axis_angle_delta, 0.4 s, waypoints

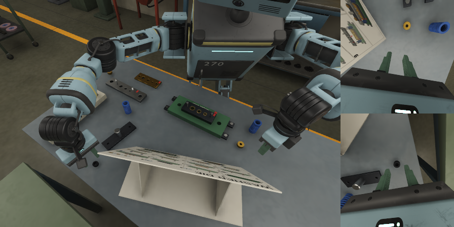R 591 -540 55, 0 0 -100, 78 -63 0, 38. L 560 71 131, 1 0 -100, -61 79 -1, 31. Base. Camera 827 -223 650, -61 -4 -79, -5 100 -2

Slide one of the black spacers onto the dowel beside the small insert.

right position: 0.0 0.2 -4.2; rotation: -0.48 -0.88 -0.03 0.3
left position: 0.0 0.0 0.0
base: 0.0 0.0 0.0
